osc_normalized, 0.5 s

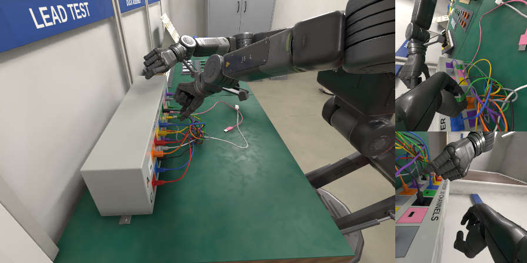R 727 -54 194, 84 33 -42, -17 91 37, 6, tips 17 32 106, 18 62 108, 6 43 74, -10 40 66, -21 39 59. L 605 41 101, 54 5 -84, -14 99 -3, 3, tips 16 -34 124, 17 -59 125, 6 -45 62, -10 -43 56, -22 -42 51. Base. Camera 572 622 431, -2 -83 -56, -100 4 -2

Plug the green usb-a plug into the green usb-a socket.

[0.001, 0.002, -0.001, 0.000, 0.000, 0.000, 0.87, 0.000, 0.000, 0.000, 0.000, 0.000, 0.000, 0.000, 0.000, 0.000, 0.000, 0.000, 0.000, 0.000, 0.000, 0.000, 0.162, -0.006, -0.032, -0.081, 0.041, -0.183, 1.00, 0.000, 0.000, 0.000, 0.000, 0.000, 0.000, 0.000, 0.000, 0.000, 0.000, 0.000, 0.000, 0.000, 0.000, 0.000, 0.000, 0.000, 0.000]
